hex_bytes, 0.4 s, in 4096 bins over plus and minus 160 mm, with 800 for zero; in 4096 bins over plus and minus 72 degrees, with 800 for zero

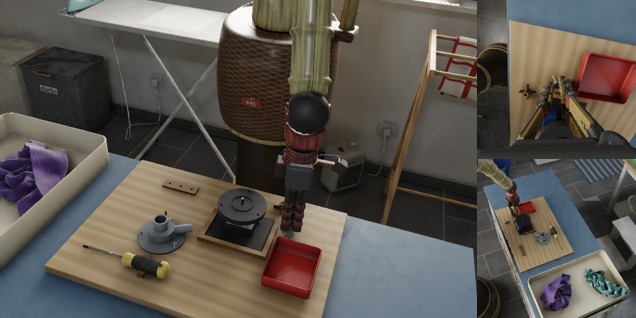R 148 701 740, 0 100 0, -13 0 -99, 11. Camera 759, 2 59 81, 100 -4 0

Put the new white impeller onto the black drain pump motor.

7FB7FC704800800800FFC
